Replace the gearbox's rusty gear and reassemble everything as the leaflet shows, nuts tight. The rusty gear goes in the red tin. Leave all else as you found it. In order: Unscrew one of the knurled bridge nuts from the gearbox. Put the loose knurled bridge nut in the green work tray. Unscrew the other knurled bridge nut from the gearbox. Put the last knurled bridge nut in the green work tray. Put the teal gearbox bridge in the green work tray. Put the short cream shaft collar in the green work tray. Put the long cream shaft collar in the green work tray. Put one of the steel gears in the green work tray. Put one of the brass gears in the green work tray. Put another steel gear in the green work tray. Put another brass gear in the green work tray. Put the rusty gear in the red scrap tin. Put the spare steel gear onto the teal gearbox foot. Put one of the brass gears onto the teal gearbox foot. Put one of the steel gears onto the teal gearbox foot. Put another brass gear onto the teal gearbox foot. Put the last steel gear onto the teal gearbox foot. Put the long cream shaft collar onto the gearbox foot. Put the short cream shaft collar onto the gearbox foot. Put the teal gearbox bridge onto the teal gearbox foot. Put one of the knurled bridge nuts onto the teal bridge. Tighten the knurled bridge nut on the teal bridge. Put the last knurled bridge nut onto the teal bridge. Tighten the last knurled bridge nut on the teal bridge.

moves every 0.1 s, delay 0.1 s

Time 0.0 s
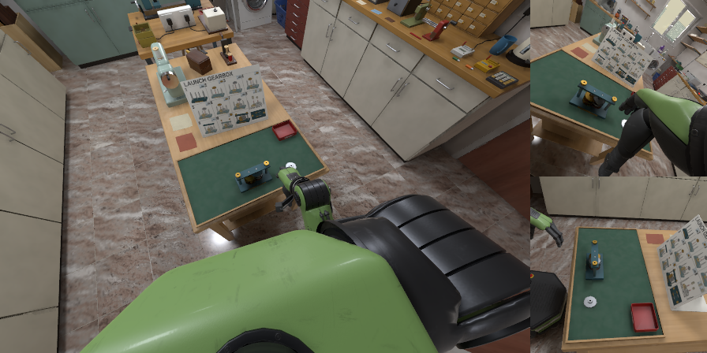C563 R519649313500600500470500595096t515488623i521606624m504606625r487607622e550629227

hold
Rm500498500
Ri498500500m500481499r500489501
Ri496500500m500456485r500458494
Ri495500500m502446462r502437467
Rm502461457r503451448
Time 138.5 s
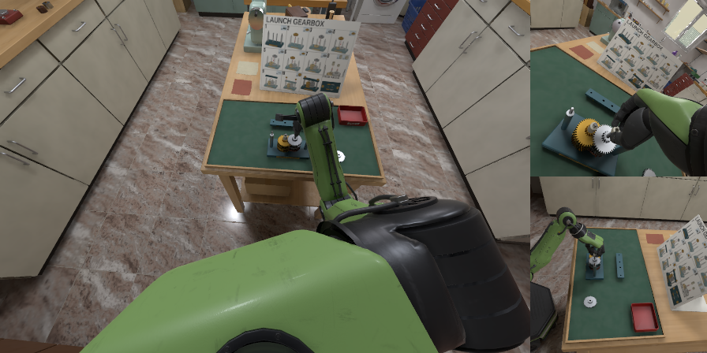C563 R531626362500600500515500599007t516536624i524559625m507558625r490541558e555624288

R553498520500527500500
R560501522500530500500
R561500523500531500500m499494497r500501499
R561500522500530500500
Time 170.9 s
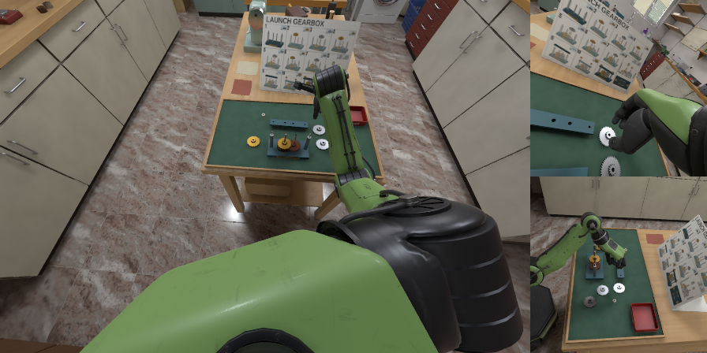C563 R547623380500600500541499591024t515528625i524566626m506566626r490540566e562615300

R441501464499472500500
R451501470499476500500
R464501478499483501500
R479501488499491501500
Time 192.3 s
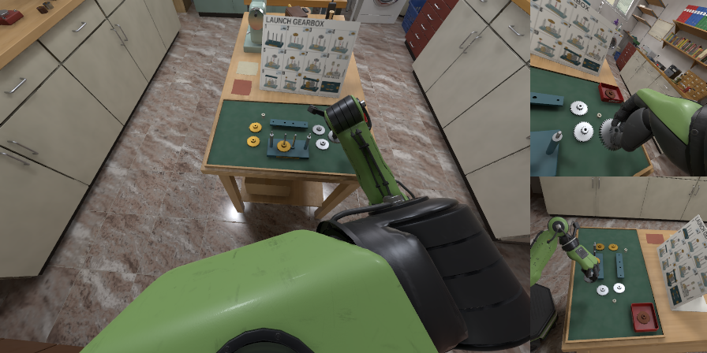C563 R561622356506600506562492578010t515534624i524560625m506559625r490542556e582615284

R439499512496471503500
R444501510499471501500
R460508507500478501500
R477513504500487500500
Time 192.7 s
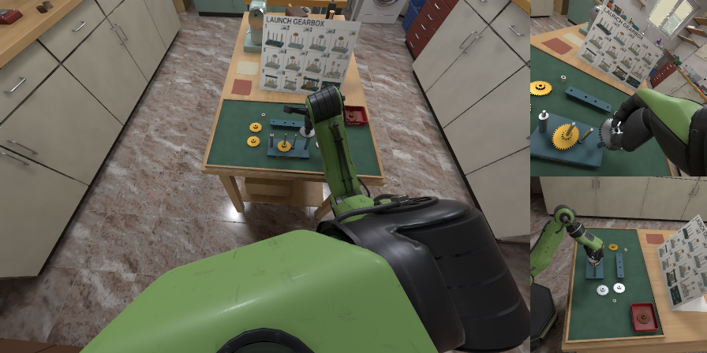C563 R537622360500600500525500597010t515534624i524560625m506559625r490542556e560622290

R491511501
hold
hold
hold
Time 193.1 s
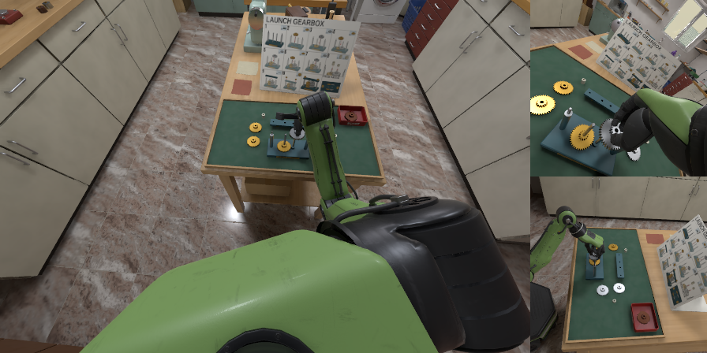C563 R531626361500600500514500599010t515534624i524560625m506559625r490542556e555624288

hold
hold
hold
R499501500500500500500
R498502501500499500500
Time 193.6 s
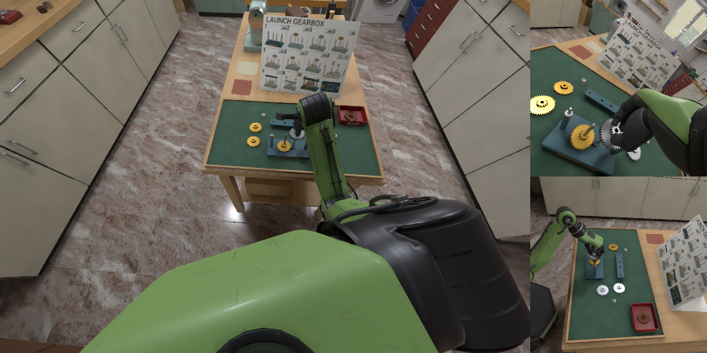C563 R531626361500600500514500599010t515534624i524560625m506559625r490542556e555624287

R498504501
R499505500
R500504499
hold
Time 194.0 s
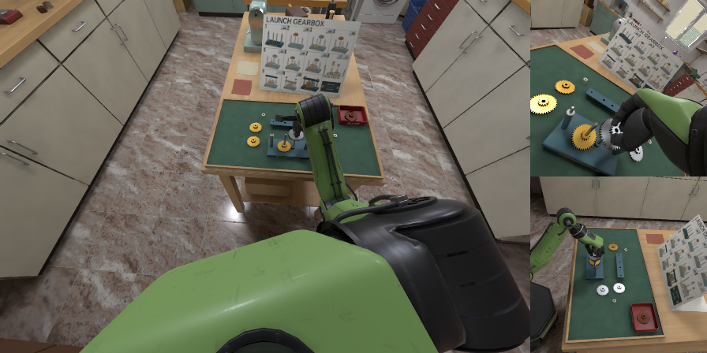C563 R530628362500600500513500599010t515534624i524560625m506559625r490542556e555625286

R500500500
hold
R500502500t502513496r500501499
R500514500500499500500
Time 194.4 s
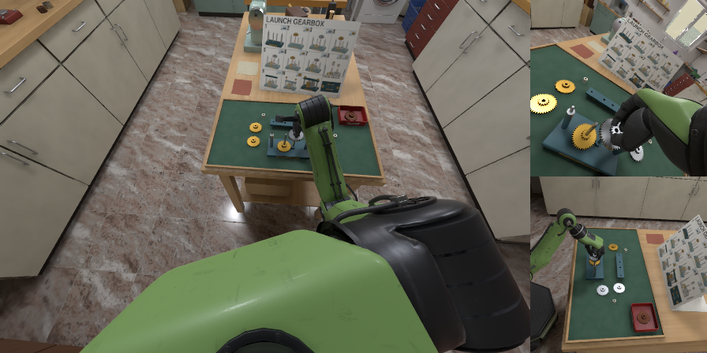C563 R530628362500600500513500599010t515534624i524560625m506559625r490542556e555625286

R500527500500498500500
R500534499500497500500
R500534499501497500500
R500524499
